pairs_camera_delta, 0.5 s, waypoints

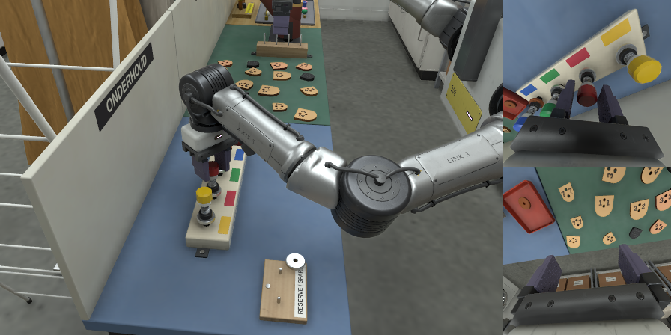R 82 -394 1115, -1 79 61, 10 -60 79, 94. L -79 0 818, -1 79 61, -75 40 -53, 39. Camera 608, 1 -79 -61

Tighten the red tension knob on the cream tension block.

R: position x=+0 y=+0 z=+0 | L: position x=+0 y=+0 z=+0 rotation rx=+0.0 ry=-0.1 rz=-0.1 grip=-39
